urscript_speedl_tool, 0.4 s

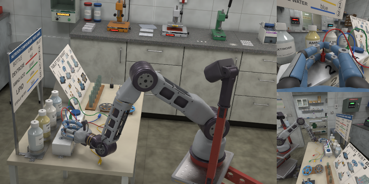R -293 926 1541, -83 -6 56, 56 -8 82, 0, tips 19 -3 146, 18 7 147, -18 13 145, -18 -13 145. Base. Camera 1025, 3 42 91, 100 -7 0

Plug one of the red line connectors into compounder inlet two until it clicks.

speedl(in_tool([0.014, 0.001, 0.001, 0.00, 0.00, 0.00]), a=5)
rq_move(202)
set_thumb([0.000, -0.099, 0.033])
set_index([0.000, 0.117, 0.052])
set_middle([0.000, 0.096, 0.043])
set_ring([0.000, -0.098, 0.043])
set_base([0.000, 0.000, 0.000])
